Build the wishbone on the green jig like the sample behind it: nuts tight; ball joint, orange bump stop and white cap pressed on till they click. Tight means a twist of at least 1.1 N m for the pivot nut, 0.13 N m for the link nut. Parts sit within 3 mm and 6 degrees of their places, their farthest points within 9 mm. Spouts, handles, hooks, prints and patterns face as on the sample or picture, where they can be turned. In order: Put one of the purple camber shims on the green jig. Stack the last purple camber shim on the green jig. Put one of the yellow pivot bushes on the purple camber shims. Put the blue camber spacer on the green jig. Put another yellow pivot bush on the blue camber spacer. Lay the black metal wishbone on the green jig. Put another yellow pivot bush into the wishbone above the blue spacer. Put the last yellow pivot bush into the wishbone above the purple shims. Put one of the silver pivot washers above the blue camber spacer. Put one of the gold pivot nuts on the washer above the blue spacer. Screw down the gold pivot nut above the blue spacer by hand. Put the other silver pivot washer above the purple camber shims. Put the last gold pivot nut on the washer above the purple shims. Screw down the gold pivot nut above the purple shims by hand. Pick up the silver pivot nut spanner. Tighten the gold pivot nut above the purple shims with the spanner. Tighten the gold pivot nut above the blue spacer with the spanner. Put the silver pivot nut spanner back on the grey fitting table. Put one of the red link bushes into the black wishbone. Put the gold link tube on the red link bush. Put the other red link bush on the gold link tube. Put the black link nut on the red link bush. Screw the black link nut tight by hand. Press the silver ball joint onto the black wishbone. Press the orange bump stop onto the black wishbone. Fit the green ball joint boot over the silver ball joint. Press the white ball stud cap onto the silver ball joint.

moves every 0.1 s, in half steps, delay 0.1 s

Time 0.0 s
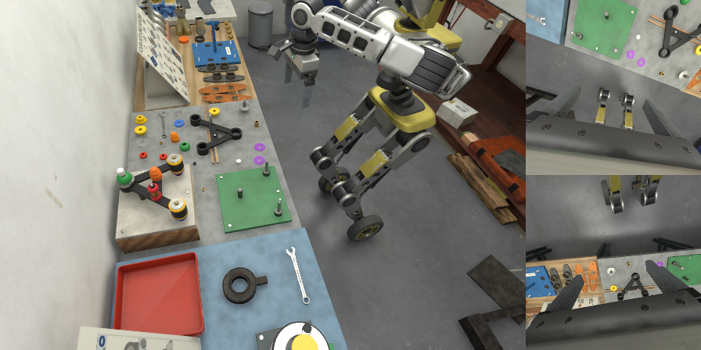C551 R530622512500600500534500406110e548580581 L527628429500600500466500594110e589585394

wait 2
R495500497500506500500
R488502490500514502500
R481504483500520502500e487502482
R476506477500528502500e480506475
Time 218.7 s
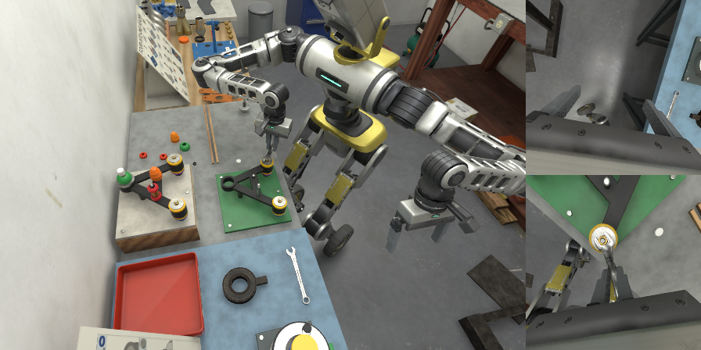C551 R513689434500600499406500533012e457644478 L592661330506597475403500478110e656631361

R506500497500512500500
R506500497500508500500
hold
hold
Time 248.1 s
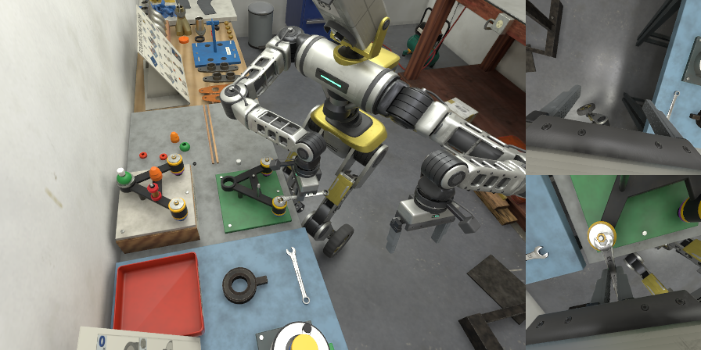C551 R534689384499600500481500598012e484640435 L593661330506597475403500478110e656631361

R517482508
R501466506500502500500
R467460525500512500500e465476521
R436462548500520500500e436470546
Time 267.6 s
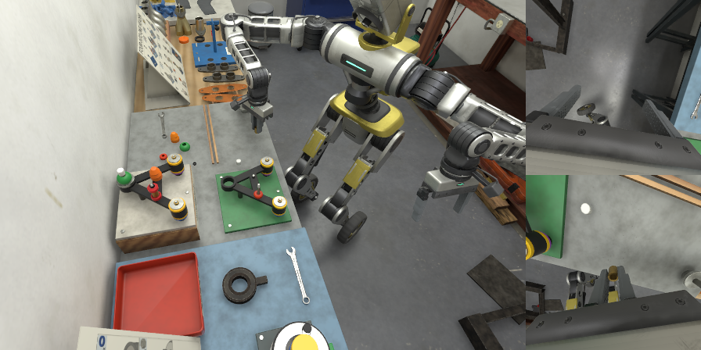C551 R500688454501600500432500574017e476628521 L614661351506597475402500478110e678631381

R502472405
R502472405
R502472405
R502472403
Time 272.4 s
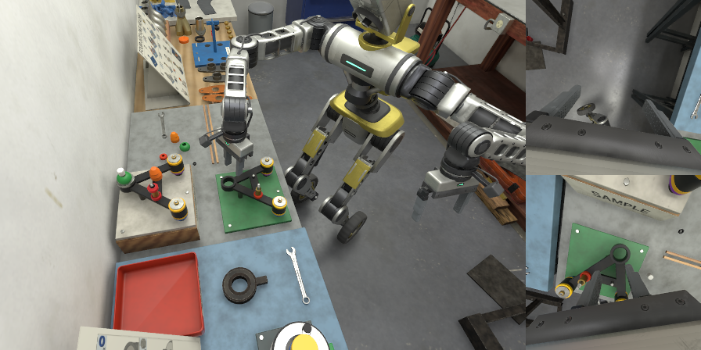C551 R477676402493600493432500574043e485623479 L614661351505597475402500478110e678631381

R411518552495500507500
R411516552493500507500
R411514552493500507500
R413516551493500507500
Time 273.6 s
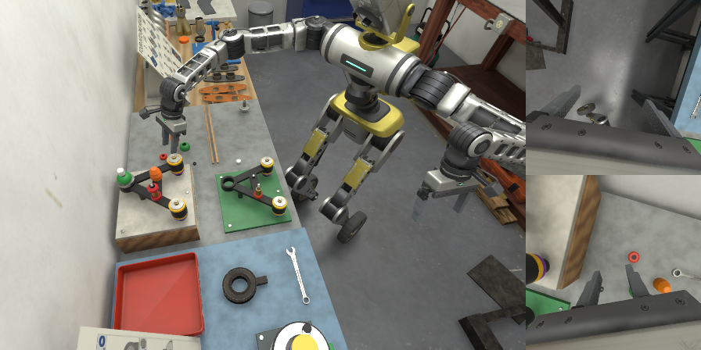C551 R420692435478595479432500574043e477633503 L614661351505597475402500478110e678631381

R461542522497500507500
R481524511
R494506503
hold
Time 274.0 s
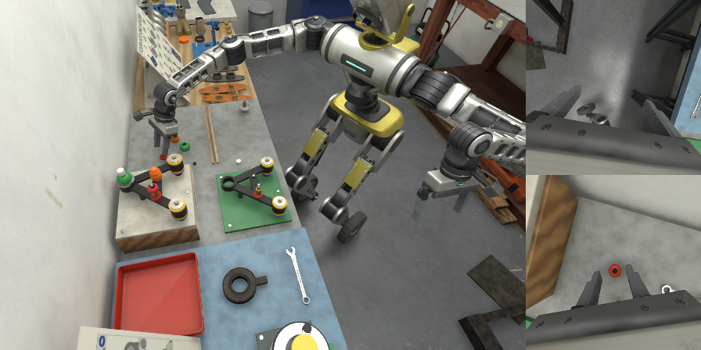C551 R413699439475594477432500573043e477636502 L614661351506597475402500478110e678631381

hold
R500522498
R500544500
R502546500
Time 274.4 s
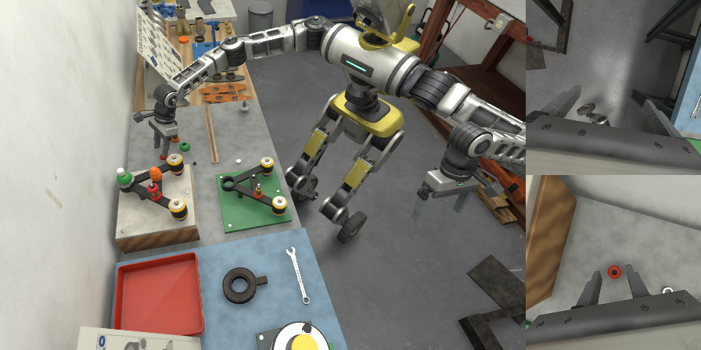C551 R413704439475594477432499573043e478639501 L614661351506597475402500478110e678631381

R502530500498502500500
R500514500
R498504500500500500500
hold
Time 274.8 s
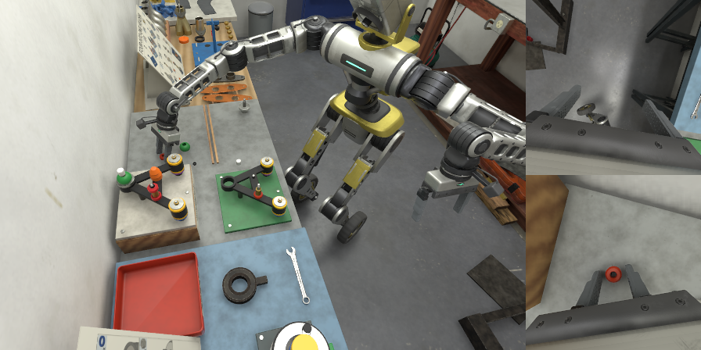C551 R413708439475594477433500574043e479641500 L614661351506597475402500478110e678631381

R502500500500500500460
R500500502500500500460
R500500502500500500460
R500500500500500500490
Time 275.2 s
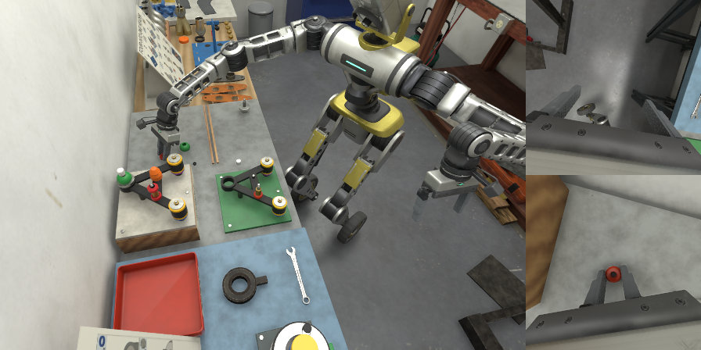C551 R413708439475594477433500574027e479641500 L614661351506597475402500478110e678631381

R500500500500500500490
R500500500500500500490
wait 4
R500484500
R504464497
R526444484
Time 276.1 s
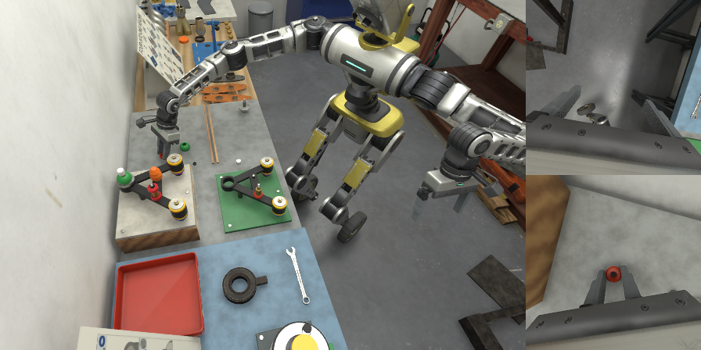C551 R414704439475594477433500574027e478639502 L614661351506597475402500478110e678631381

R550436468e490458526
R569438459
R578446456
R580454454
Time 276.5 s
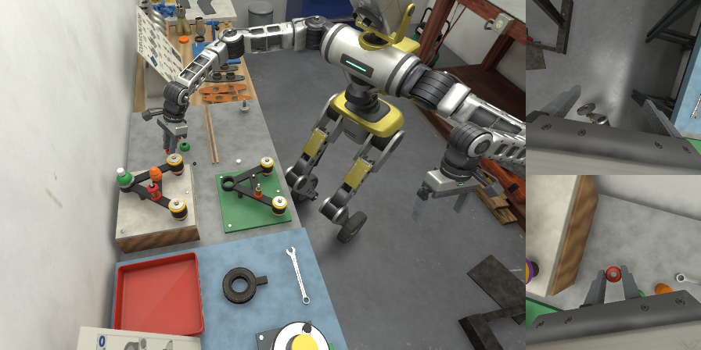C551 R427691431474594477433500574027e476631506 L614661351506597475402500478110e678631381

R582456451
R585460449
R585466449
R587474449
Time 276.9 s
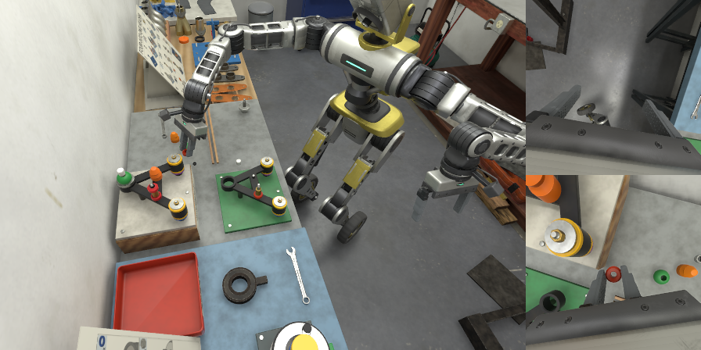C551 R446682420474594477433500574027e477627503 L614661351506597475402500478110e678631381

R587478447
R589480446
R589482448
R589482448
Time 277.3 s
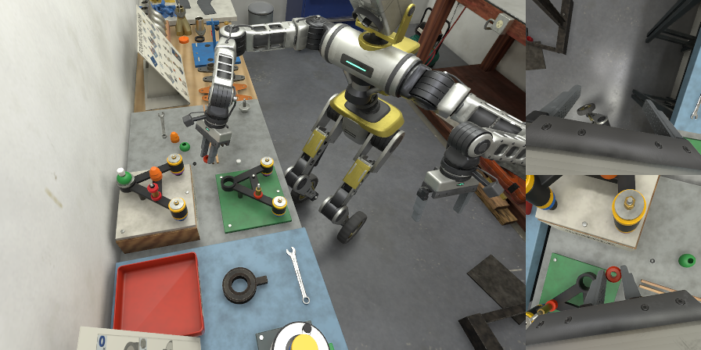C551 R465678409474594477433500574027e479624493 L614661351506597475402500478110e678631381

R589480446
R589480446e526480444
R587480449
R587486449
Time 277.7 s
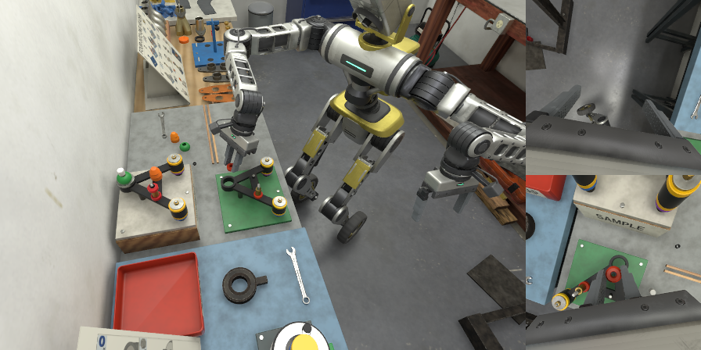C551 R485673397474594477433500574027e485621480 L614661351506597475402500478110e678631381

R586492451
R569506459
R550516470
R526514484
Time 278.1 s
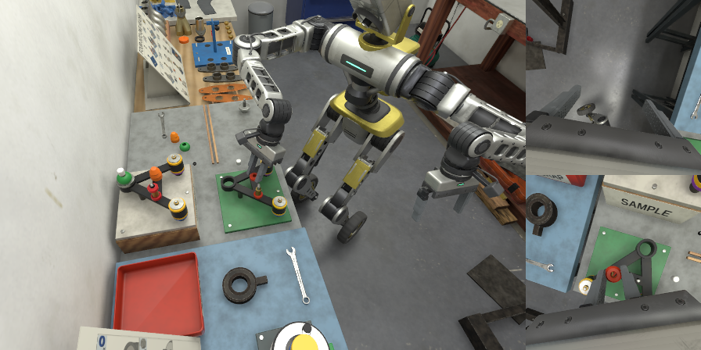C551 R500674388474594477433500574027e492621469 L614661351506597475402500478110e678631381

hold
R500500500
hold
R500502500
R500510500
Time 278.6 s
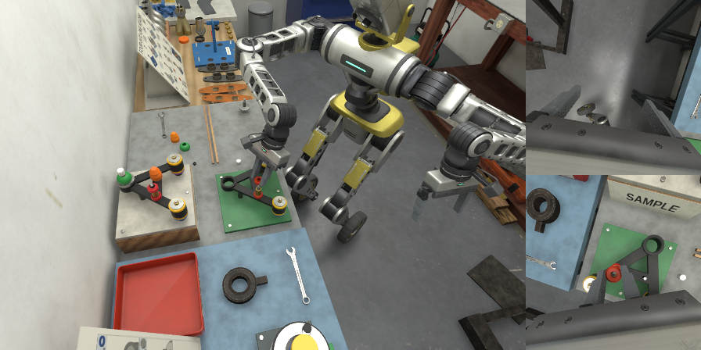C551 R501675387475594477433500574027e492621468 L614661351506597475402500478110e678631381

R498516500
R500518500
R500518500
R500522500
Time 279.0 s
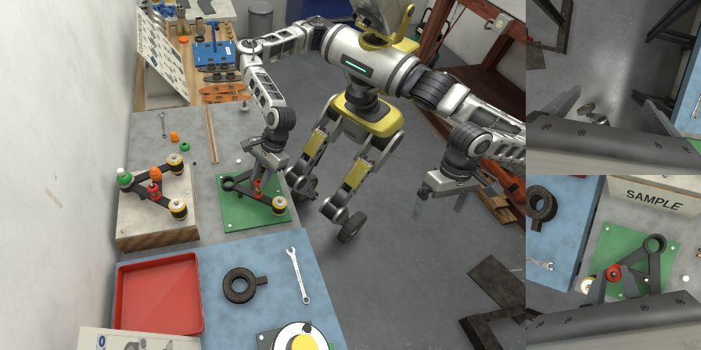C551 R501679387475594477433500574027e492623468 L614661351506597475402500478110e678631381

R500524500
R500522500
R500516500
hold
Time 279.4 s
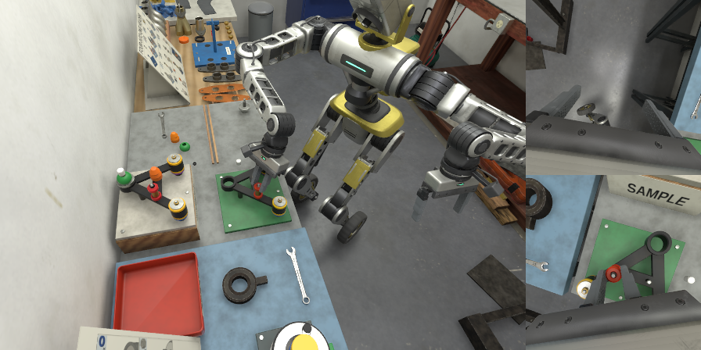C551 R501683387475594477433500574027e492626468 L614661351506597475402500478110e678631381

hold
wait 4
R500502502500500500511
hold
hold
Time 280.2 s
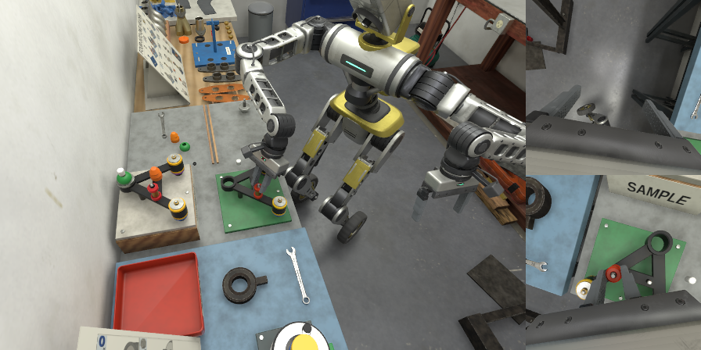C551 R501683388475594477433500574038e492626468 L614661351506597475402500478110e678631381

hold
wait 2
R500472500
R494446503500500498492
R471446521503502495500
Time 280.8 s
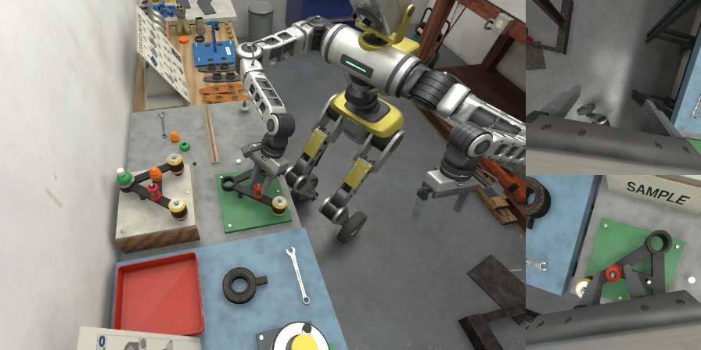C551 R501680388475594477433500574038e492623469 L614661351506597475402500478110e678631381

R446466542507506493500
R429494553509506491500
R426518558509506491500
R426530558509506491500
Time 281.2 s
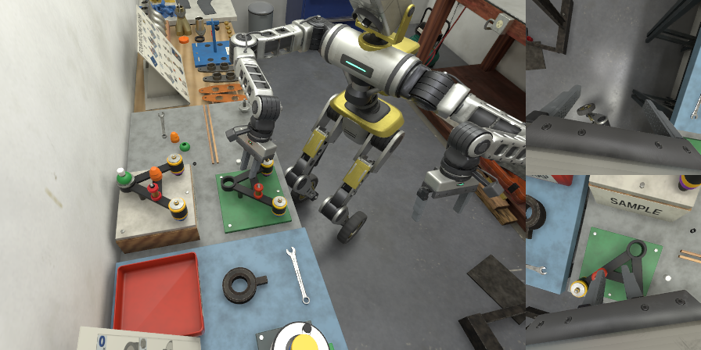C551 R489675397480596482435500576030e485622479 L614661351505597475402500478110e678631381

R428532557507506491500
R428534557507508491500
R426534558509508491500
R426534558509506491500
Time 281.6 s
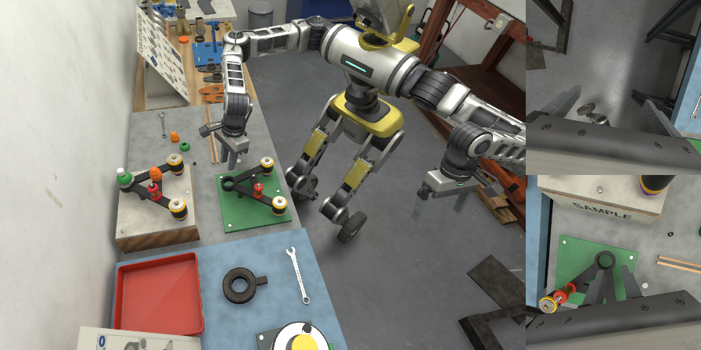C551 R473682410486598489440501580030e480626489 L614661351505597475402500478110e678631381

R428534557507506491500
R427534555507508491500
R427536555507508491500
R431538553507506491500
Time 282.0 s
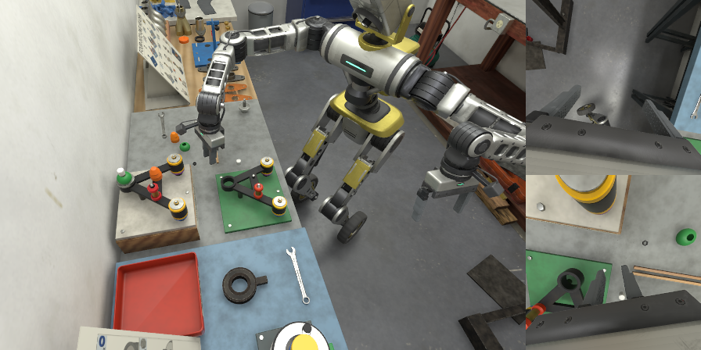C551 R457689422493600495444500583030e478630495 L614661351505597475402500478110e678631381

R437542550507506491500
R453542537507504493500
R469540525505504495500
R484524513
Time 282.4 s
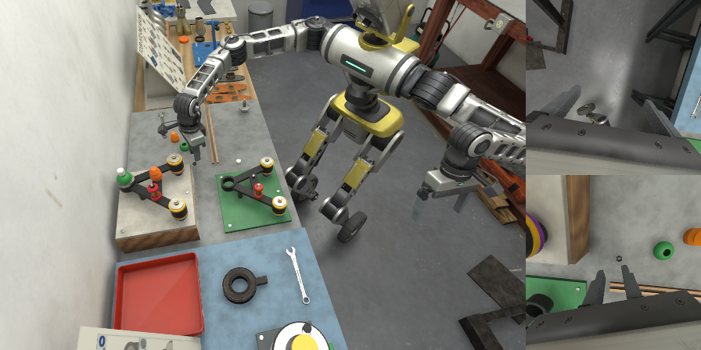C551 R445698432499600500447500585030e479634495 L614661351506597475402500478110e678631381

hold
hold
R500498500500500500500
hold
R500504498500502500500
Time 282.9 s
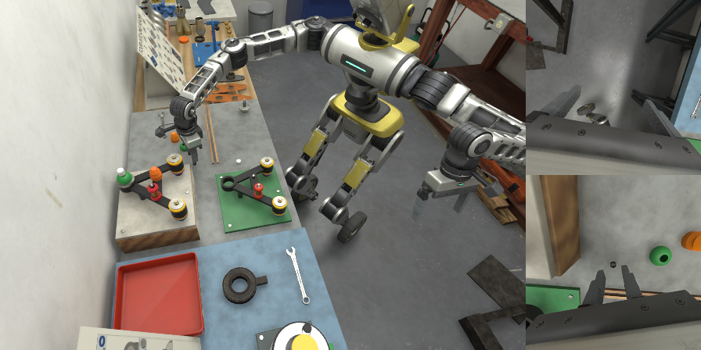C551 R443700433500600500448500585030e479635495 L614661351506597475402500478110e678631381

R500522498500516500500
R500540500500526500500
R500542500500522500500
R500532500500514500500
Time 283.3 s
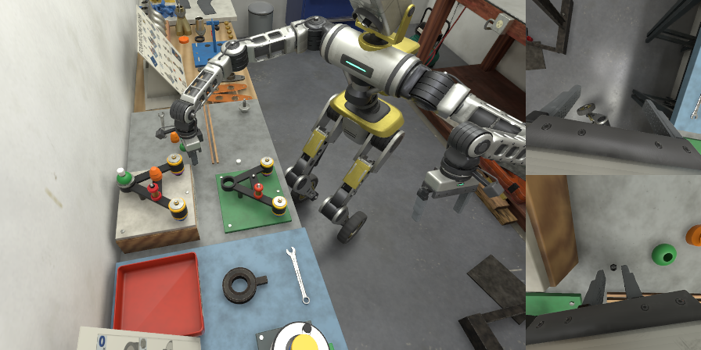C551 R443706433500600500459500591030e480638493 L614661351506597475402500478110e678631381

R500518500
hold
hold
R500500500500500500471
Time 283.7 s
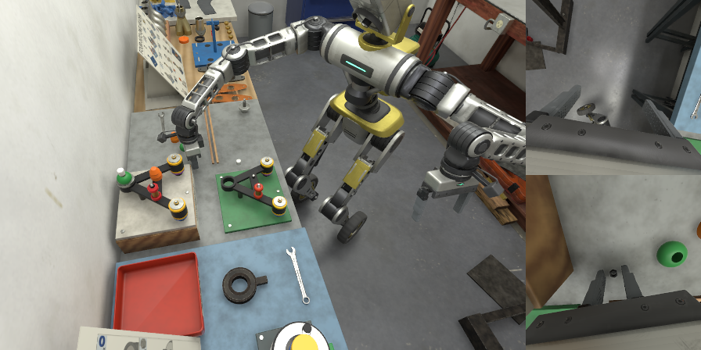C551 R443709433500600500463500593030e480639492 L614661351506597475402500478110e678631381

hold
hold
hold
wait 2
R500482500
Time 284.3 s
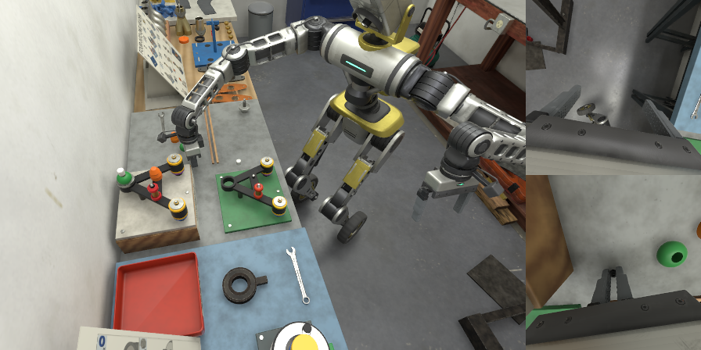C551 R443709433500600500463500593011e480639492 L614661351506597475402500478110e678631381

R504462497500498500500
R520442485500488500500
R540432470500476500500
R554430458500470500500
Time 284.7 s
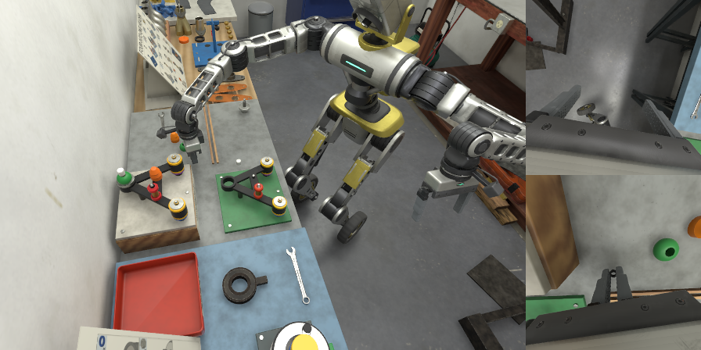C551 R446700430500600500457500590011e479634494 L614661351506597475402500478110e678631381

R562438452500470500500
R569452447500470498500
R575464444500468498500
R576470442500468500500
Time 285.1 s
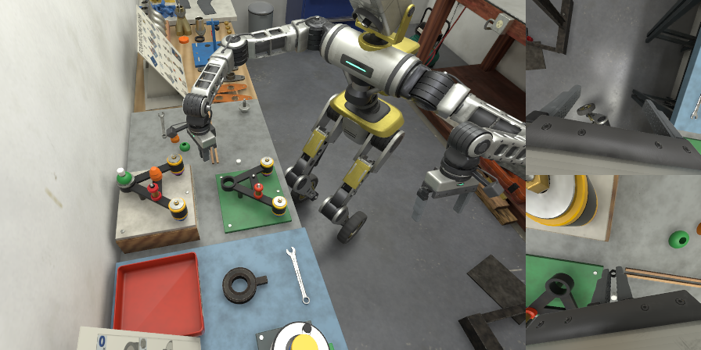C551 R460688420500600500437500578011e481629488 L614661351506597475402500478110e678631381

R576470442500470500500
R576470440500470500500
R576470440500470500500
R576470442500470498500
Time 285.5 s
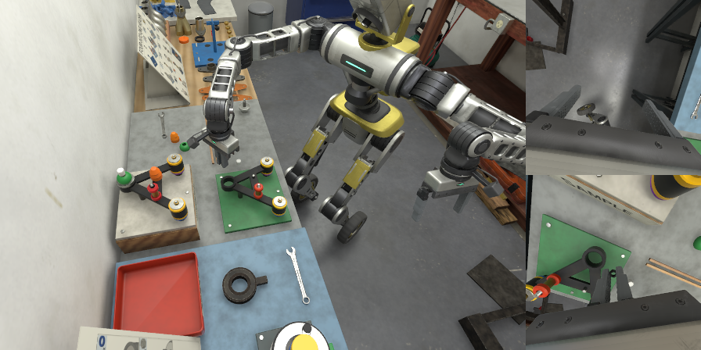C551 R477681407500600500421500561011e486626477 L614661351506597475402500478110e678631381

R576470442500470498500
R574474442500470500500
R573482445500470500500
R560498453500476500500
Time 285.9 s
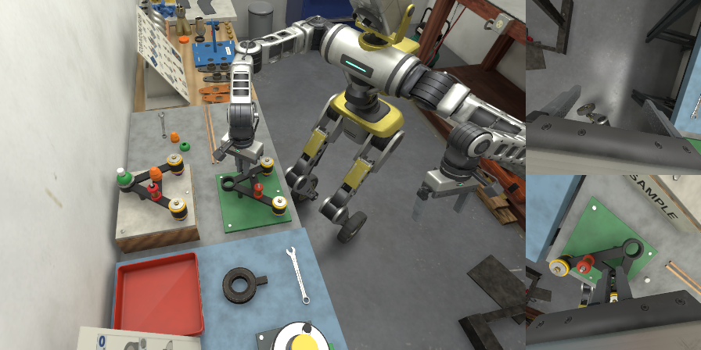C551 R494675394500600500409500541011e496623464 L614661351506597475402500478110e678631381

R543512465500482500500
R524512482498490500500
hold
hold
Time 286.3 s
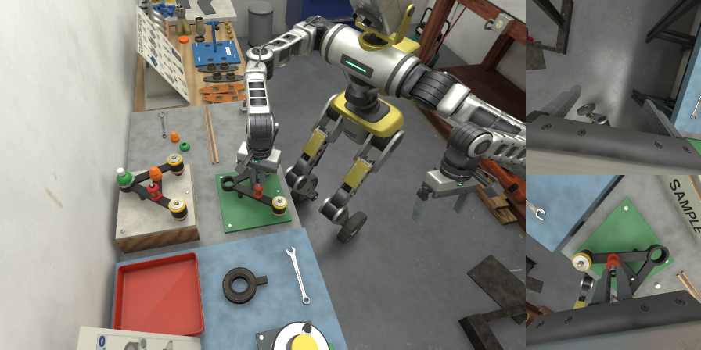C551 R502676388500600500405500530011e501624460 L614661351506597475402500478110e678631381

hold
R500510500
R500518500
R498516500
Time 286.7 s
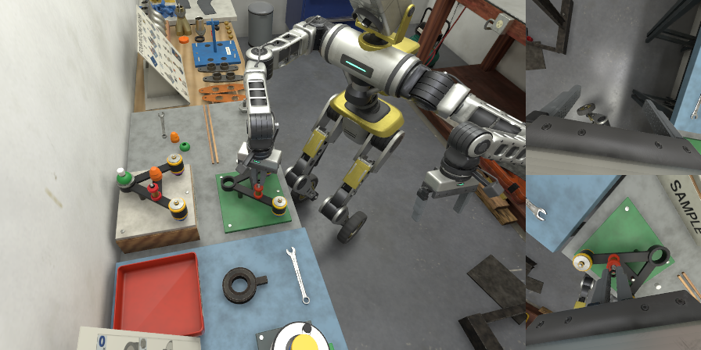C551 R502678388500600500405500530011e500625460 L614661351506597475402500478110e678631381

R500510500
R500510500
R500510498
hold
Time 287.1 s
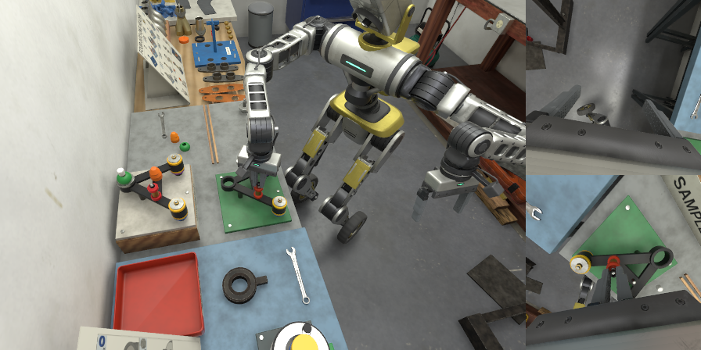C551 R502680388500600500405500530011e501626460 L614661351506597475402500478110e678631381

R498504498500500500500
hold
hold
R498502498500540500500
R498502498500580500500
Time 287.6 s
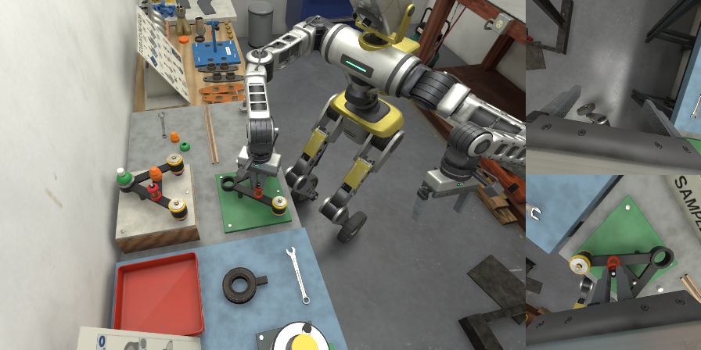C551 R502680388500600500406500534011e501626460 L615661351505597475402500478110e678631381

R498502498500594500500
R498502498500596500500
R500502500500598500500
R500502500500598500500
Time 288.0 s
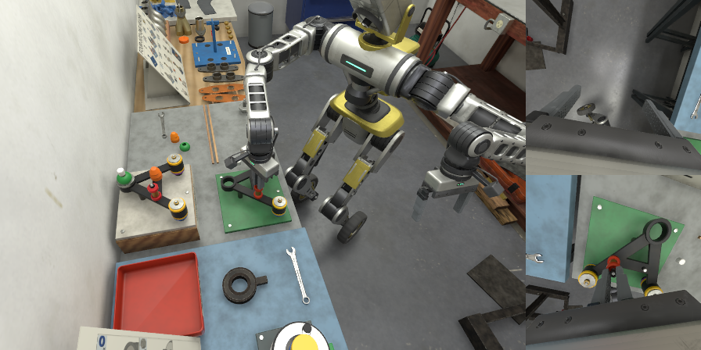C551 R502680388500600500450500586011e500626460 L615661351506597475402500478110e678631381

R500502498500596500500
R500502498500596500500
R500502498500596500500
R500502498500596500500
